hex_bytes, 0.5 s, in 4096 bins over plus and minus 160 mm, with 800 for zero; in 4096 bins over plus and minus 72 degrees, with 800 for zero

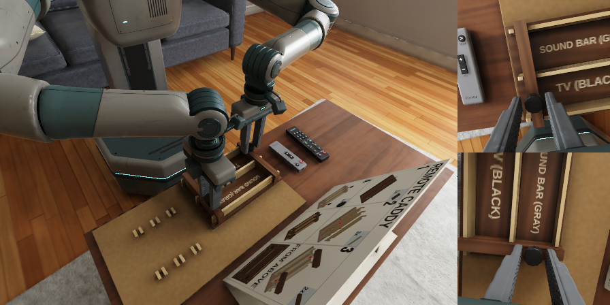R -29 517 330, 1 100 0, 60 -1 -80, 36. L 82 514 513, 0 100 0, -79 0 -61, 35. Camera 1014, 3 73 68, 100 -3 0

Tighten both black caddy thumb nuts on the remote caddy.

7FB80C80081480319BB8F8017FF7F77FD7F91A0B91
